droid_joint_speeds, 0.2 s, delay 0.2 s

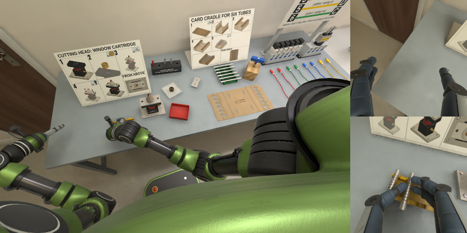R joints -49 5 102 10 -55 102, 497 172 40, 73 8 -68, 24 -96 14, 9, tips 0 -12 143, 12 13 145, -12 14 145. L joints 47 3 120 55 -101 72, 493 471 122, 60 21 -77, 35 -94 2, 126, tips 0 75 145, 12 -74 147, -12 -74 147. Torso joints 619. Base. Camera 92 -19 755, 43 -15 -89, -32 -95 0

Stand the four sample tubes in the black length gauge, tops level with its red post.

[0.00, 0.00, 0.00, 0.00, 0.00, 0.00, 0.86, 0.000, 0.000, 0.000, 0.000, 0.000, 0.000, 0.000, 0.000, 0.000, 0.00, 0.00, 0.00, 0.00, 0.00, 0.00, 0.00, 0.000, 0.000, 0.000, 0.000, 0.000, 0.000, 0.000, 0.000, 0.000, 0.000, 0.000, 0.000, 0.00]
